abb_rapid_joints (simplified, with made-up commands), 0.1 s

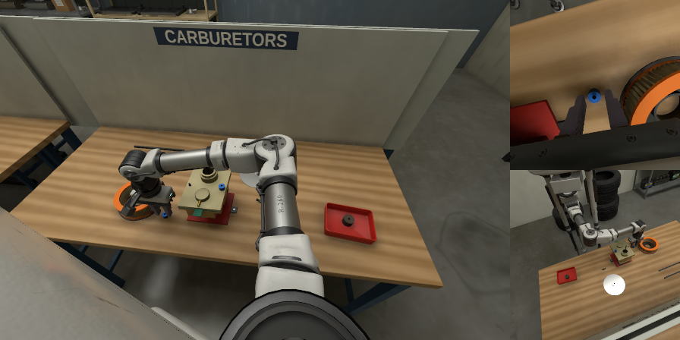R joints -18 88 -100 98 -93 80 -83, 449 478 25, 0 0 -100, -31 95 1, 30. Torso joints 648. Base. Head 26 47. Camera 242 35 639, 61 30 -73, 44 -90 0
MoveAbsJ [-17.5,87.8,-99.6,97.7,-93.4,80.5,-82.7], v10, fine, tool0;
g_MoveTo 29.6;
Set_torso [648.1];
Set_base [0.0,0.0,0.0];
Set_head [25.8,46.9];

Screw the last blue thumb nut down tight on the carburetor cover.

MoveAbsJ [-17.7,87.2,-100.3,97.4,-94.0,79.9,-82.7], v80, fine, tool0;
Set_base [0.0,-0.1,0.0];
Set_head [25.9,46.9];
